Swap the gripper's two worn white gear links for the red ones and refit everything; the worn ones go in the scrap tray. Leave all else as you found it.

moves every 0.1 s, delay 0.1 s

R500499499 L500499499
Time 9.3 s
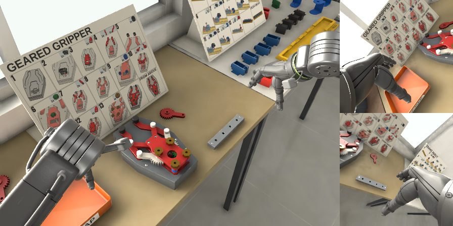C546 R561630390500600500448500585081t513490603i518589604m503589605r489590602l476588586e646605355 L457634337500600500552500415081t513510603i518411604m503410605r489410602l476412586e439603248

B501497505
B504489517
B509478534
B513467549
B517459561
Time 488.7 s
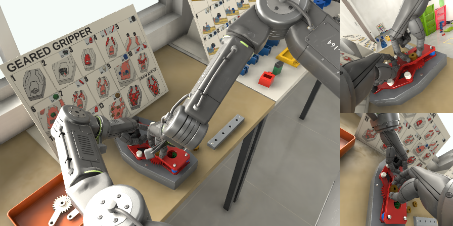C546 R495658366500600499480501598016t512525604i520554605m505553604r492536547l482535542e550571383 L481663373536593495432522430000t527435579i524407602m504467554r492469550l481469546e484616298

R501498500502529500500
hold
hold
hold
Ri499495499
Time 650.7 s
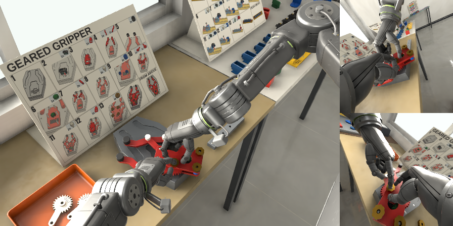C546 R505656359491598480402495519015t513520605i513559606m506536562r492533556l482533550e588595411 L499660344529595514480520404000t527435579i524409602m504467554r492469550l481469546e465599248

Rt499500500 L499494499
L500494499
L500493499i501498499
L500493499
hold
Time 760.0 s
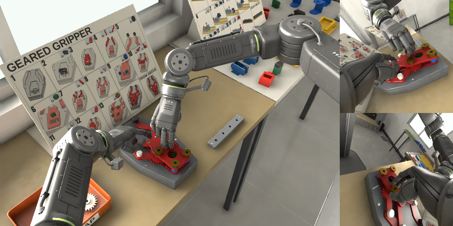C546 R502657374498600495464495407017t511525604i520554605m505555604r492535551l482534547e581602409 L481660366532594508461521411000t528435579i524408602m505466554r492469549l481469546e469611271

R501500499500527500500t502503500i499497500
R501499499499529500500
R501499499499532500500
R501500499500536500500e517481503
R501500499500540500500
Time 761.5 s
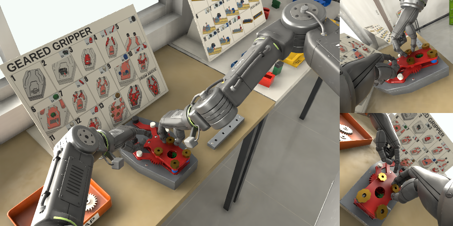C546 R502658374496600502431496572014t506527603i520553605m505554605r492535551l482534547e572588405 L481660366532594508461521410000t528435579i524408602m505466554r492469549l481469546e469611271

R499497500503569499500t507503500e427433427
R499497501503566499500e441451429
R500497501502549500500e460473447
R500498500502529500500
hold
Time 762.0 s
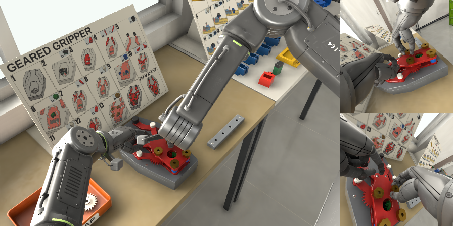C546 R502658374499600506502494600013t511527604i519552605m505553605r492535551l482534547e551569382 L481660366533594508461521411000t528435579i524408602m505466554r492469549l482469546e469611271

hold
hold
hold
Rt502503500 L501502499
Rt500501500i500499500m500499500 L501505499
R501499500499499500500t500500499i500500499m500501500e500497498 L501508499
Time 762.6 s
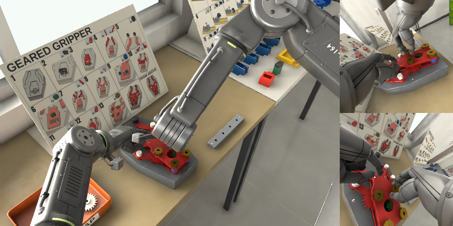C546 R502657374500600506505494600016t510525604i520554606m505554605r492535551l482534547e550568380 L481660366532594508461521411000t528435579i524408602m505466554r492469549l482469546e469611271

R501499500499497500500t500499500i500501500e501495497 L501508500
R501499500498493500500t501499500i499502500m500502500e503493498 L501507500
R501498500498487499500t501498500i499502500m500502500 L501506500
R501497501498468498500t501497500i500503500m500503500r500500502l500500501
R501497501498448498500t501497500 L502503500
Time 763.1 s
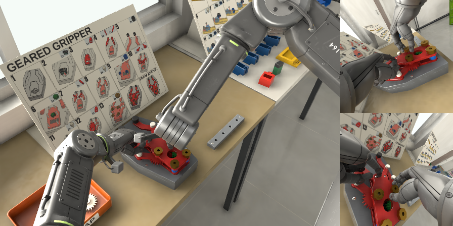C546 R502657374500600504496496600021t511523604i519556605m505557605r492535551l482534547e552566381 L481663366533594509461522411000t528435579i525407602m505466554r492469549l481469546e469613271

R502498500498432498500t502498500r500499503l500499503e547507547
R503499499498425498500r500499503e563530565
R503499499498423499500e574551571
R502499501498423500500e573554559 Li499503501
R502499503499427501500
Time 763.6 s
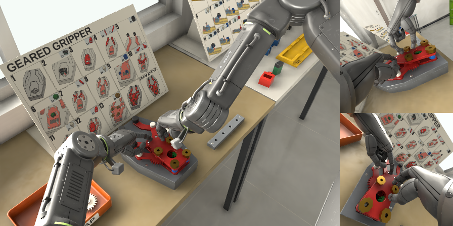C546 R502657373502600501417501556026t513520604i520558606m505559605r492534555l482533550e574575403 L481664366533594509461522411000t528435579i525406601m505466554r492469549l481469546e469613271

R502499502499431501500 Li498504501
R501498502498438502500e521496505
R498497501498445502500e511507505
R497497502498451503500e511531511 Li498504502
R497497501498452502500e509554514
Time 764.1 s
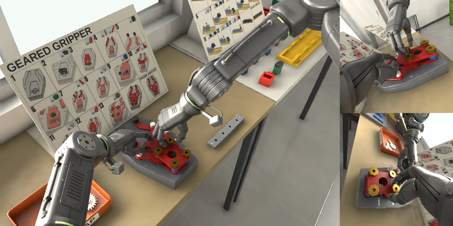C546 R503657374502600502405503470026t513520604i520558606m505559605r492534555l482533550e585580408 L481664366533594509461522411000t528435579i524406601m505466554r492469549l481469546e469613271

R500499501498444501500
R501500501498434500500 Li498505502
R501500500498426500500 L500502499
R500500498498424501500e451527485 Li499505502
R500501497498429500500e446506479 Le501501503
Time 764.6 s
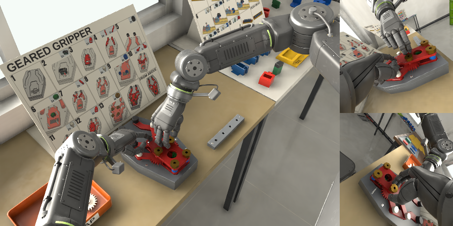C546 R502657375501600502459502409026t513520604i520558606m505559605r492534555l482533550e578599409 L481663366533594509461522411000t528435579i524406601m505466554r492469549l481469546e469613271

R500501497498436500500e444484473 Li498506502
R500501497499447500500e446462468
R500499499500465500500
Re477476483 Li498507503
hold
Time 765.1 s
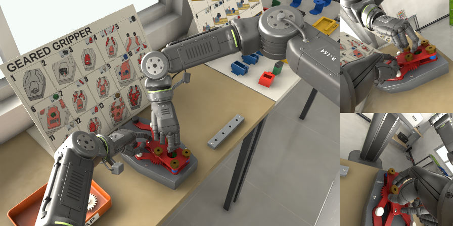C546 R502657374500600499533499406026t513520604i520558606m505559605r492534555l482533550e561591399 L481663366533594509461522411000t528435579i525407601m505466554r492469549l481469546e469613271

hold
hold
R501499500501501500500i500498500m500499500
R501499500501503500500t500504500i500495500m500495500 Li498506502
R501500500501507500500m500495500
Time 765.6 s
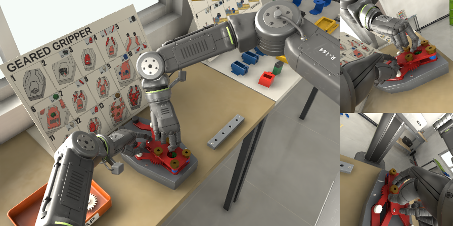C546 R502657374500600500535500406025t513520604i520557606m505558605r492534555l482533550e561589399 L481663366533594509461523411000t528435579i525407602m505466554r492469549l481469546e469613271

R501500500500514500500t500504500m500496500
R500500500500533500500t500501499i500498499m500499499 Li497507502
R501500500500552500500t500504499i500497499m500499499r500500499l500500499e543511525
R501500501500568500500r500500498l501500498 Li497508502
R501499501500574501500t501505499i499496499m500497499r500500497
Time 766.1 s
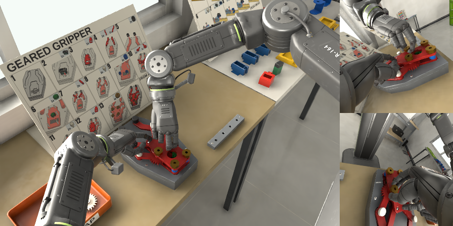C546 R502658374501600502487502401018t512524604i520554605m505554605r492534554l482533549e572590405 L481663366533594509461523411000t528435579i524407601m505466554r492469549l481469546e469613271

R501499500499574502500t502505499l501500498 Li498507502
R500499499499571502500t502507499r499500497l501500498e527460500 Li501501501
R500499499498560502500t501502501i500498500m500499501r499500503l500500503 Li501500501
R500499499498546502500t501503500m500499500r499501503l500500503 Li501500500
R501499499498535502500t500501500e484449474
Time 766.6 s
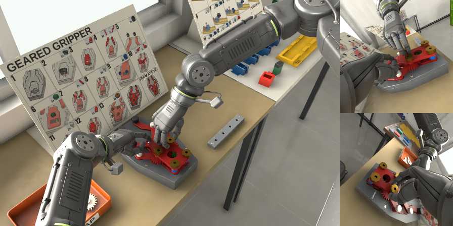C546 R502658374501600501413501450019t512522605i520554606m505553605r492533555l481533549e582575405 L481663366533594510461523411000t528435579i524407602m505466554r492469550l481469546e469614271

R503499499499528500500t501505499i499498499m500499499e488466481
R503500498499526500500t501509498i499496499m500497499r500500499l501500499e497492495
R502500498500526500500t501510498m500496499r500500497l501500498e508517511
R501501499500537500500e513543522 Li500501501
R500502501500553500500l501501498
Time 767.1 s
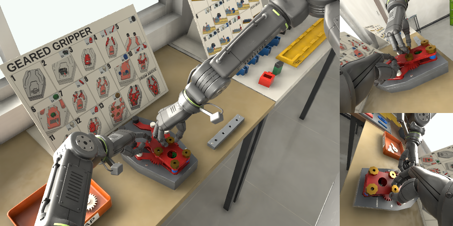C546 R502657373501600500402501483015t512525604i520552605m505554605r491534553l482533549e581572404 L481663366533594510461523411000t528435579i524407601m505466554r492469550l481469546e469613271

R500502503500568501500r500500498l501501498
R499501502501576502500r500500498e463521493
R499499500501578502500t500503499r500500498l500500498e445498475
R500499499502578501500t501502500m500500501r500501498e433473455
R500500499502578500500t502502500r500501500e430457437
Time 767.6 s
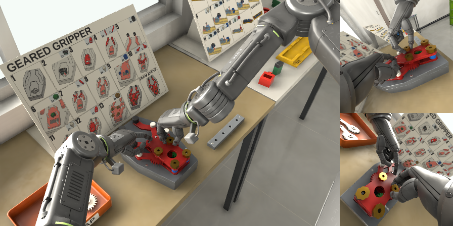C546 R502658374501600498427501569011t511527604i520551605m505551604r492534550l482534546e569578400 L481664366533594509461522411000t528435579i525405601m505466554r492469549l481469546e469613271

R501499500502578499500i500499500l500500501e436461431
R501498500502562499500t502500500i500501500r500500502e453475444 Li499503502
R501498500502539500500t501501500i500500501r500499502l501499502
Rr500499502l501499502 Li499505502
Ri500499500r500500502 Li499503501
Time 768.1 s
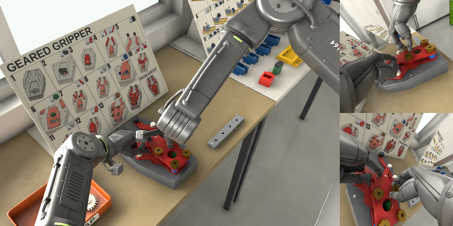C546 R502657374500600500504500600014t513526605i520551606m505553606r492534552l482533547e552567382 L481664366533594509461522411000t528435579i525406602m505466554r492469549l481469546e469613271

Ri500500499m500500499l500500501 Li499503501
Ri499500499r500500501 Li500501500
R501502500
hold
hold
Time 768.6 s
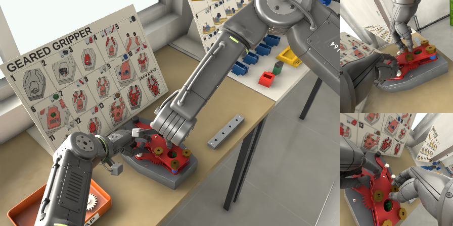C546 R502657374500600501506499600018t512524605i520553605m505555606r492534554l481533548e552567381 L481663366533594510461523411000t528435579i525407601m505466554r492469550l481469546e469613271

hold
hold
hold
hold
R501501500500498500500i499500500l501500501
R501501501500497500500t500499500i500502500m500501500r500500501
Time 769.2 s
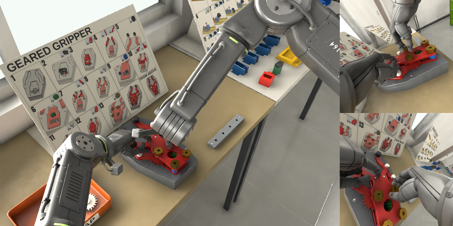C546 R502657374500600501505499600016t513525605i520553605m505555605r492534554l482533549e552567381 L481663366533594509461523411000t528435579i525407601m505466554r492469549l481469546e469613271

R502500501500493500500t500496500i500505500m500503500
R502499501500487500500t500496500i500505500m501504500r500500501l500500501
R501498501500468500500
R501497501499448499500m500501500
R502498500499432499500e546508544
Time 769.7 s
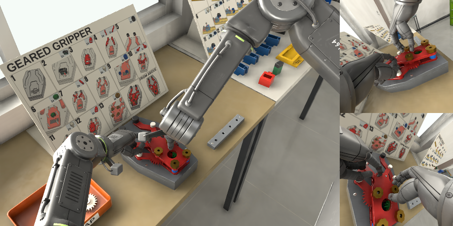C546 R502657374500600501476500597025t512521605i520559605m506559605r492534555l482533550e556565385 L480663366533594509461523411000t528435579i525406601m505466554r492469550l481469546e469613271

R502498499499425500500e562533562
R503499499499423501500e571550566
R502499502500423502500e570550554
R502499503500426502500e560539537
R502499502500430502500
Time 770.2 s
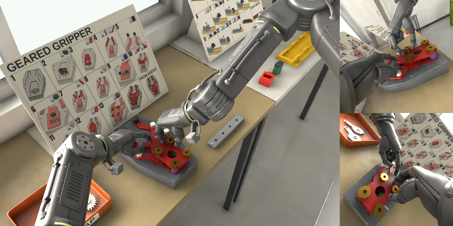C546 R502657374503600500404502528025t512521605i520559605m505558605r492534555l482533550e580579406 L481664366533594509461522411000t528435579i525406601m505466554r492469549l481469546e469613271

R501498501499436502500e523504508 Li499501501
R499497502499442502500e512512506 Li499503502
R497497502499447503500e508531509 Li499502501
R498498502498446502500 Li499504502
R500499500498439501500
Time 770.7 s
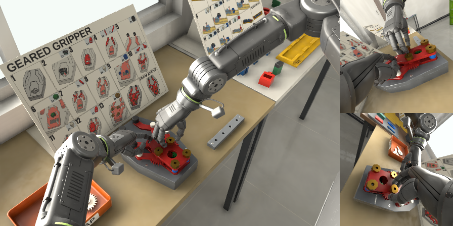C546 R502657374502600502414503449025t512521605i520559605m505559605r492534555l482533550e587587410 L481664366533594509461522411000t528435579i525405601m505466554r492469549l481469546e469613271

R501500499498431501500 Li499504502
R500500498498425501500e460534490
R500500498497426501500e450520483 Li499503501
R500500498497432500500e446504478 Li499504501e501501502
R500501497498439499500e444481471 Li500502501
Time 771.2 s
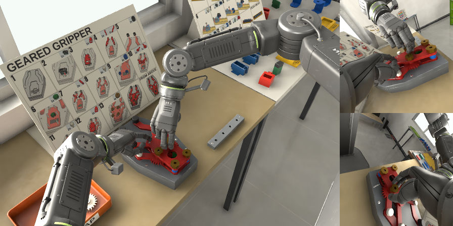C546 R502657374500600500493500400025t512521605i520559605m505558605r492534555l482533550e573599406 L481663366533594509461522411000t528435579i524407601m505466554r492469549l481469546e469613271

R500500499500453500500e449464469
R500499500501471500500 Li500501500
hold
hold
hold
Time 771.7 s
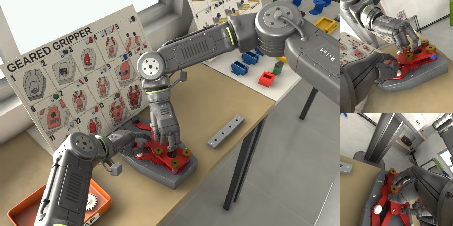C546 R502657374500600500535500406026t513520605i520559605m505558605r492534555l482533550e561590399 L481663366533594510461523411000t528435579i525407601m505466554r492469550l481469546e469614271

hold
hold
hold
R502500501
hold
hold
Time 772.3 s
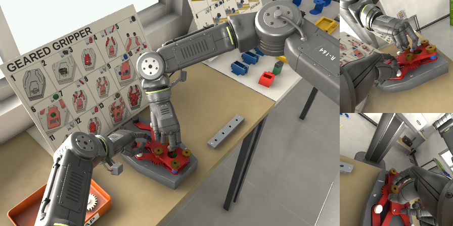C546 R502657374500600500535500406026t513520605i520559605m505558605r492534555l482533550e561590399 L481663366533594509461523411000t528435579i525407601m505466554r492469549l481469546e469613271

hold
hold
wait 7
R501500500500501500500t500505500i500497500m500497500
R501500500500503500500i500495500m500495500
R501500500500507500500t500503500i500499500m500499500
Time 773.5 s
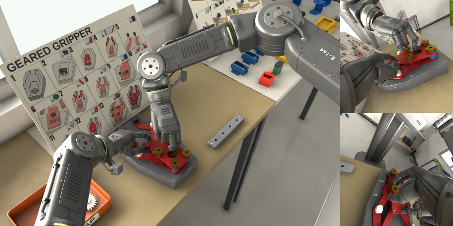C546 R502658374500600500534500406022t513523605i520557605m505557605r492534555l482533550e561590399 L481663366533594509461523411000t528435579i525407601m505466554r492469549l481469546e469613271

R501500500500513500500t500508498i500496499m500497499r500500499l500500499
R501500500500532500500t500503499i500498500m500499500r499500500
R501500500500552500500t500507498i500496499m500496499r500500499e543507524
R502500501500568500500t501507498m500496499r500500497l501500498e554505527
R502500501499575501500i499497499
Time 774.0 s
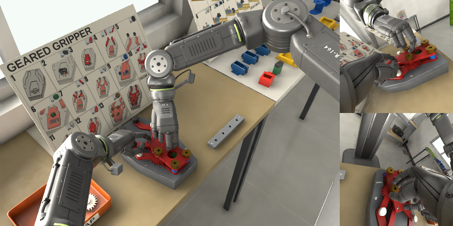C546 R502658374501600501496502400015t512526604i521554605m505554605r492534555l482533549e572590405 L481663366533594509461523411000t528435579i525407601m505466554r492469550l481469546e469613271

R501501501499574501500l501501498
R500501499499571502500r500500498l501500498e528462501 Li500501501
R500501498498560502500r500500498l500500498
R501500498498546502500r500500498l500500498
R502500498498534501500r500501498e483449474
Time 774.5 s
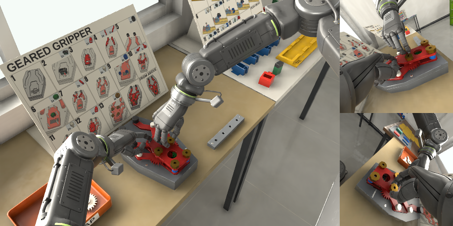C546 R502658375501600501416502446013t512527604i520554605m505552604r492534551l482533546e582576406 L481663366533594509461523411000t528435579i525406601m505466554r492469549l481469546e469614271

R503500498499528500500t501506499l500501499e486465480
R502500498500526500500e497491495 Li499502501
R502500498500527500500r499501499l500501499e508516510 Li499502501
R501501498500539500500i499497500e513544522
R500500500501555501500t502503500i500498500 Li499504502
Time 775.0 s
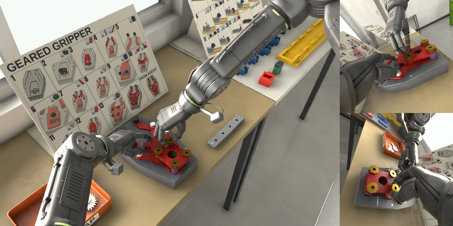C546 R503658374502600500401502489011t511529604i520553605m505553605r491535548l481535544e582572404 L481664366533594509461522411000t528435579i525405601m505466554r492469549l481469546e469613271

R499499501501569501500t502502500r500500501l501500501
R499499503502576502500t501501500i500501500m500498500e462517491
R499500501501578501500i499499500r500499502l501499502e444493473
R500500499502578500500r500499502e432470453
R500500499502578500500t501503499r500500502l500499502e429456435
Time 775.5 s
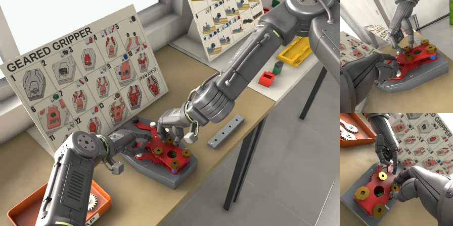C546 R503658374501600497437502577014t512526605i520553605m505552605r492534551l482534546e568577400 L481664366533594509461522411000t528435579i525406601m505466554r492469549l481469546e469613271

R500500500503577499500t501503499i500499500r500500502e436463432
R500499501503560500500e455477447
R500500501502536500500t502503499m501498499r500500501l501500501 Li500501500
Rr500500501
Rt502505499l501500501
